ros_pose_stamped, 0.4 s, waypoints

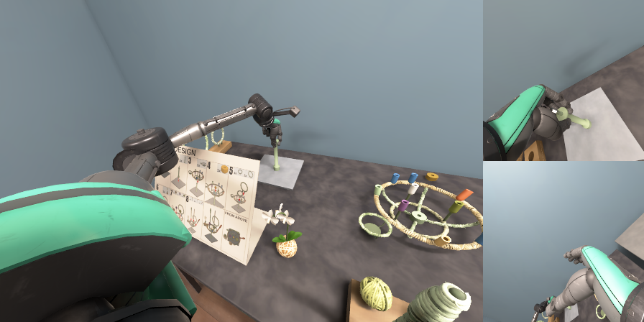R 471 -222 535, 12 99 4, 99 -12 -5, 96, tips 15 -12 123, 21 106 124, 4 106 125, -13 107 122, -28 104 102. L 632 472 149, 1 0 -100, -89 -45 0, 1, tips 15 -35 122, 28 -52 124, 4 -50 122, -10 -40 59, -21 -39 54. Base. Head 48 28. Camera 152 69 521, 48 66 -57, 73 -67 -15
right_pose: {position: {x: 0.4712, y: -0.2224, z: 0.5350}, orientation: {x: -0.530, y: -0.446, z: -0.528, w: 0.492}}
right_gripper: {position: 0.0960}
right_thumb: {thumb_x: 0.0150, thumb_y: -0.0120, thumb_z: 0.1231}
right_index: {index_x: 0.0211, index_y: 0.1056, index_z: 0.1242}
right_middle: {middle_x: 0.0040, middle_y: 0.1063, middle_z: 0.1253}
right_ring: {ring_x: -0.0125, ring_y: 0.1067, ring_z: 0.1216}
right_little: {little_x: -0.0281, little_y: 0.1044, little_z: 0.1022}
left_pose: {position: {x: 0.6324, y: 0.4722, z: 0.1488}, orientation: {x: -0.851, y: 0.524, z: -0.003, w: 0.001}}
left_gripper: {position: 0.0013}
left_thumb: {thumb_x: 0.0151, thumb_y: -0.0345, thumb_z: 0.1225}
left_index: {index_x: 0.0282, index_y: -0.0516, index_z: 0.1241}
left_middle: {middle_x: 0.0035, middle_y: -0.0499, middle_z: 0.1222}
left_ring: {ring_x: -0.0096, ring_y: -0.0399, ring_z: 0.0595}
left_little: {little_x: -0.0210, little_y: -0.0393, little_z: 0.0538}
base: {forward: 0.0000, left: 0.0000, turn_left: 0.000}
head: {pan: 0.843, tilt: 0.481}

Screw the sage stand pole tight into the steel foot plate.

right_pose: {position: {x: 0.4710, y: -0.2227, z: 0.5350}, orientation: {x: -0.530, y: -0.446, z: -0.528, w: 0.492}}
left_pose: {position: {x: 0.6330, y: 0.4722, z: 0.1501}, orientation: {x: -0.823, y: 0.568, z: -0.002, w: -0.002}}
left_gripper: {position: 0.0000}
left_thumb: {thumb_x: 0.0204, thumb_y: -0.0718, thumb_z: 0.1032}
left_index: {index_x: 0.0174, index_y: -0.0291, index_z: 0.1132}
left_middle: {middle_x: 0.0043, middle_y: -0.0368, middle_z: 0.1156}
left_ring: {ring_x: -0.0096, ring_y: -0.0416, ring_z: 0.0560}
left_little: {little_x: -0.0213, little_y: -0.0411, little_z: 0.0516}
base: {forward: 0.0001, left: 0.0000, turn_left: 0.000}
head: {pan: 0.842, tilt: 0.480}
